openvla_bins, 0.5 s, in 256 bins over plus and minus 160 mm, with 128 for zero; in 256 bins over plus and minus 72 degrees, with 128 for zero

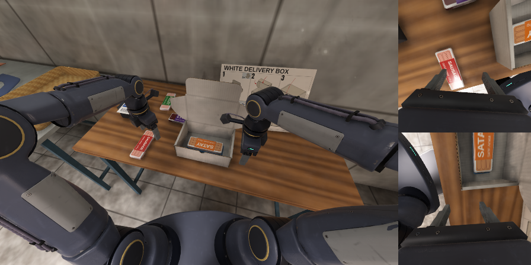R 160 72 525, 0 64 77, 25 -75 62, 71. L -211 -3 624, 4 63 77, 80 45 -41, 86. Base. Head -3 50. Camera 579, 0 -64 -77

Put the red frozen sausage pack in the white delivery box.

128 128 128 128 128 128 163 90 142 148 126 105 104 198 128 128 128 128 128
